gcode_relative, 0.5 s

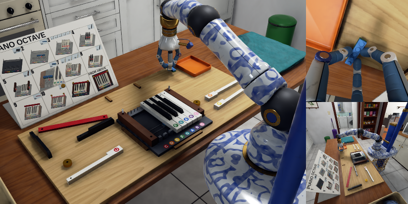R 657 -146 51, 0 0 -100, 10 99 0, 18, tips 0 -19 147, 13 9 146, -14 9 146. Base. Camera -248 689 765, 62 -51 -59, -64 -76 -2

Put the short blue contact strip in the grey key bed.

G91 G1 X-56.6 Y66.0 Z45.6 A-0.5 B-0.7 C-18.8 S3.1
